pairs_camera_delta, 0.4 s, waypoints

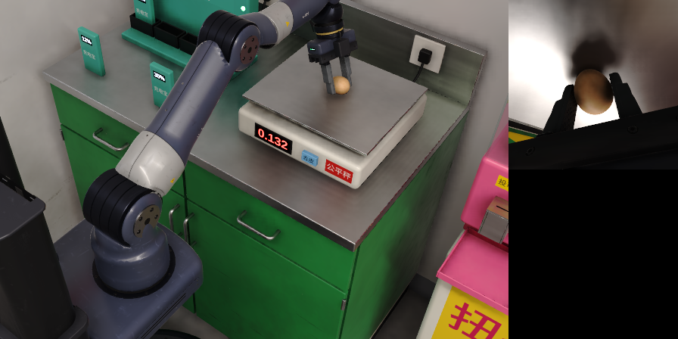R 202 -200 1515, 22 89 41, 81 -40 43, 41. Camera 1049, 2 -71 -70

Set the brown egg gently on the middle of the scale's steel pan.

position x=+0 y=+0 z=+0 grip=+31
